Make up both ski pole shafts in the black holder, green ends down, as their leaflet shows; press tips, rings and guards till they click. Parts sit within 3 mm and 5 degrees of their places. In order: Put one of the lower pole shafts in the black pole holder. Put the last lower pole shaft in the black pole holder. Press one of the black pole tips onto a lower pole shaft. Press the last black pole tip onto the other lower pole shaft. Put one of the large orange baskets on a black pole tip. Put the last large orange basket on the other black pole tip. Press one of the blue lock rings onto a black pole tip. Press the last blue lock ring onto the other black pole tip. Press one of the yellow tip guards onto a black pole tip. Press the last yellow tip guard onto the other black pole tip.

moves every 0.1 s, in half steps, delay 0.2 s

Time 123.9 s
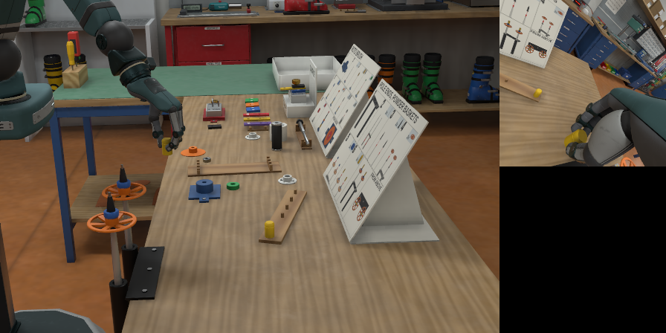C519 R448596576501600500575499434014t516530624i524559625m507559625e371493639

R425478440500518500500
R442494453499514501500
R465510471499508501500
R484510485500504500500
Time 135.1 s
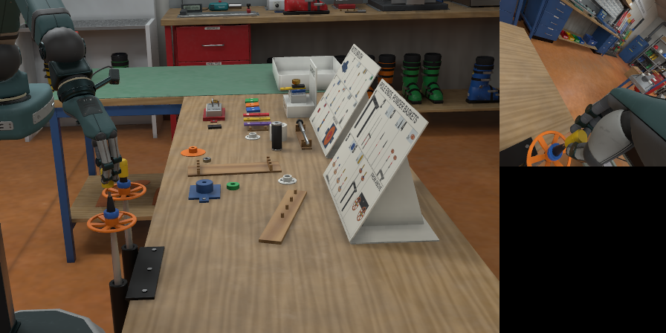C519 R435598526508600503544499410013t515530625i525557626m506559625e372506615

R500536500
R500524500
R499520501
R500516500
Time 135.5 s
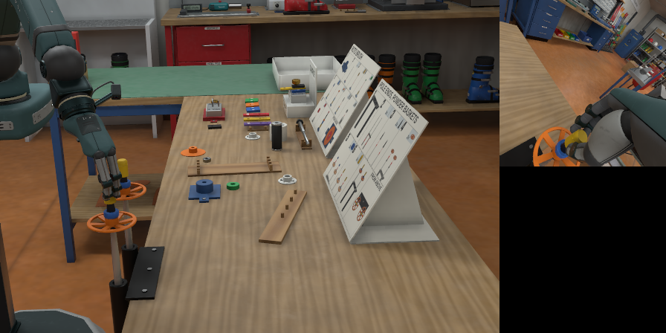C519 R435605526509600503543499410013t515530625i525557626m506559625e373508613

R500510500
R500504500
R499496501
R499490501
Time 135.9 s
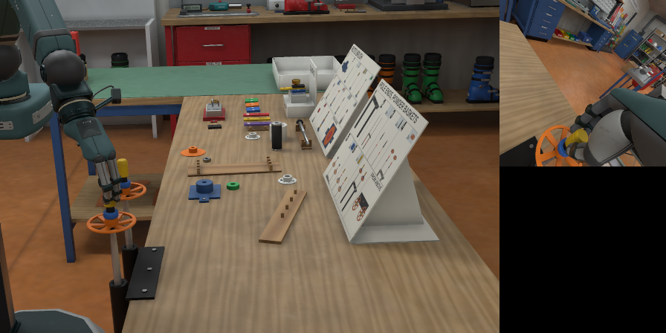C519 R435605526509600502543498410013t515530625i525556626m506559625e373509613

R500490500
hold
hold
Rt501512497m500498500
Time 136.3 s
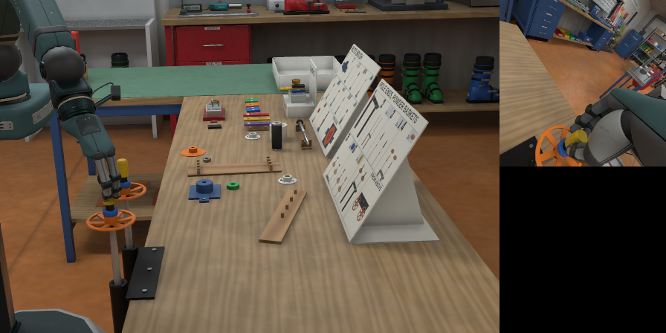C519 R434604526509600503543498410013t515530625i525557626m506559625e373508614

Rt501509498i498493498
R500502500t501503499i499498499m500499499
R500506500t501499500i500501500m500501499
R500506500t501497500i500503500m500503500
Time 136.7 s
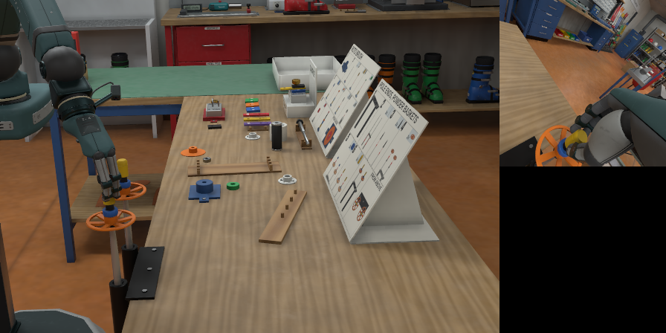C519 R434604526509600503543498410015t515529625i524557626m506559625e373508613

Rt500495500i500505500m500505500
Rt500488499i500516499m500513500
Rt500492500i499514499m500511500
Rt500497500i499510499
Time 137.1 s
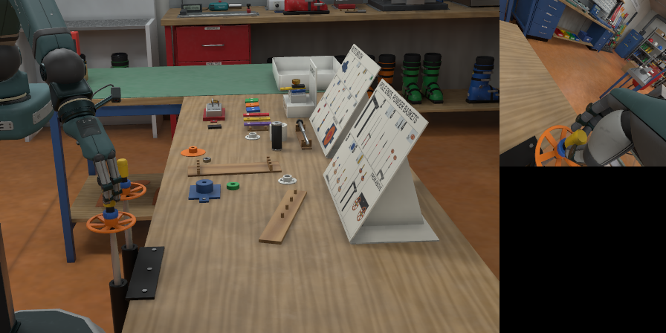C519 R434605526509600503543498410026t515523625i525564626m506565625e373508613

Ri499503500
R501498501
R501482501i500499500
R500462500
